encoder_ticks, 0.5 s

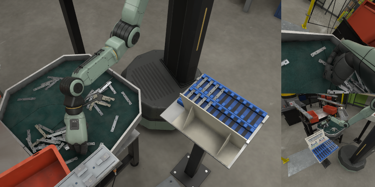R joints -29 30 67 25 -65 -41, 622 406 -1, 2 4 -100, 41 91 4, 0, tips 22 43 129, 25 68 131, 8 53 90, -13 48 80. Torso joints 452. Base. Camera 620 923 1010, -26 -52 -81, -89 45 -1
1720,2384,2805,2330,1308,1577,0,22,43,129,25,68,131,8,53,90,-13,48,80,452,0,0,2048

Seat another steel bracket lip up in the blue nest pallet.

1713,2375,2834,2322,1292,1594,0,23,47,126,25,64,128,8,53,82,-13,48,74,452,0,0,2048
